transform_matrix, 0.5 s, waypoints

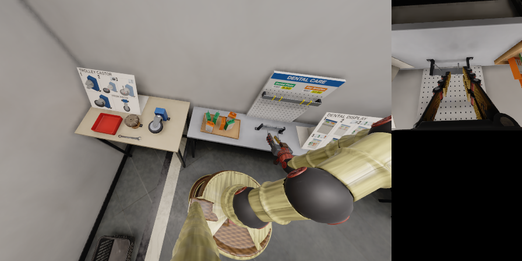R 482 -243 104, 82 2 -57, -2 100 1, 34. Base. Camera 35 200 940, 42 9 -90, 21 -98 0
matrix: -0.575 -0.024 0.818 0.482 -0.008 1.000 0.023 -0.243 -0.818 0.006 -0.575 0.104; gripper: 0.034
base: 0.000 0.000 0.000

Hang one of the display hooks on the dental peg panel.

matrix: -0.575 -0.024 0.818 0.547 -0.007 1.000 0.024 -0.235 -0.818 0.008 -0.575 0.061
